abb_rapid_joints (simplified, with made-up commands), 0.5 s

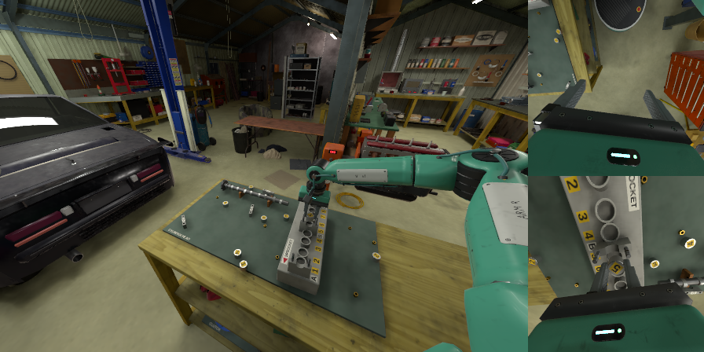R joints 106 54 -121 97 -82 72 -103, 600 -352 160, 0 0 -100, 60 80 0, 29. L joints 160 55 -116 110 -43 109 -91, 378 297 573, -1 0 -100, -57 82 0, 110. Torso joints 722. Base. Head -16 32. Camera 141 -24 675, 82 -23 -53, -27 -96 0
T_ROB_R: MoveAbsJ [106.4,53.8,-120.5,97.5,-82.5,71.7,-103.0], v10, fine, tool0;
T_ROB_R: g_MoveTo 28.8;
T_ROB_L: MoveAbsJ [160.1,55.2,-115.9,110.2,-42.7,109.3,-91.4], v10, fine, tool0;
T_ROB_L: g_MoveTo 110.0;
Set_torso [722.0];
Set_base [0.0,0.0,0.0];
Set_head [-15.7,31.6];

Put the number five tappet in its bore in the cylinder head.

T_ROB_R: MoveAbsJ [105.1,53.8,-120.8,97.4,-83.3,70.5,-102.8], v30, fine, tool0;
T_ROB_R: g_MoveTo 0.0;
